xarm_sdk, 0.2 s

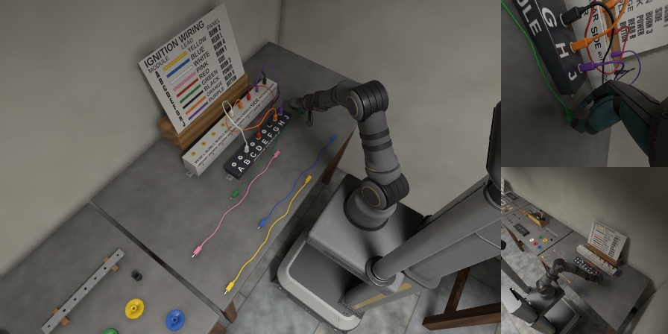R 491 -282 896, 2 -43 -90, 100 4 0, 16, tips 13 19 104, 13 59 105, 6 37 62. Base. Camera 136 560 1873, 31 -43 -85, -81 -59 1
arm.set_servo_cartesian([491.4, -282.0, 896.3, -179.9, 25.3, 92.5])
arm.set_gripper_position(169)
arm.move_thumb(12.7, 19.4, 104.3)
arm.move_index(13.1, 59.3, 105.1)
arm.move_middle(5.6, 36.7, 62.4)
base.move(0.0, 0.0, 0.0)

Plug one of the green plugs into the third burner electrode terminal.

arm.set_servo_cartesian([491.1, -292.0, 878.0, -179.9, 25.6, 91.9])
arm.set_gripper_position(167)
arm.move_thumb(13.0, 18.8, 104.5)
arm.move_middle(5.6, 36.7, 61.9)
base.move(-0.1, -0.1, 0.0)
